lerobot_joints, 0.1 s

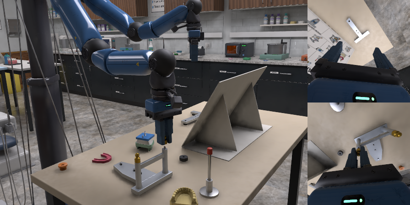R joints 42 36 58 0 -94 -168, 496 -595 124, 0 0 -100, -82 -58 0, 14. L joints -25 49 66 0 -115 25, 624 -39 301, 0 0 -100, 0 100 0, 94. Torso joints 830. Base. Camera 522 -1372 439, -7 97 -25, 100 6 -4
{"right_j1.pos": 42.4, "right_j2.pos": 36.0, "right_j3.pos": 57.9, "right_j4.pos": 0.1, "right_j5.pos": -93.7, "right_j6.pos": -167.7, "right_grip.pos": 15, "left_j1.pos": -25.1, "left_j2.pos": 48.8, "left_j3.pos": 66.2, "left_j4.pos": 0.0, "left_j5.pos": -115.0, "left_j6.pos": 25.0, "left_grip.pos": 100, "t1.pos": 830.5, "forward.pos": 0.0, "left.pos": 0.0, "turn_left.pos": 0.0}

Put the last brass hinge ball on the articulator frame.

{"right_j1.pos": 42.3, "right_j2.pos": 36.1, "right_j3.pos": 57.3, "right_j4.pos": 0.1, "right_j5.pos": -93.3, "right_j6.pos": -167.6, "right_grip.pos": 0, "left_j1.pos": -25.1, "left_j2.pos": 48.8, "left_j3.pos": 66.2, "left_j4.pos": 0.0, "left_j5.pos": -115.0, "left_j6.pos": 25.0, "left_grip.pos": 100, "t1.pos": 830.4, "forward.pos": 0.0, "left.pos": -0.1, "turn_left.pos": 0.0}
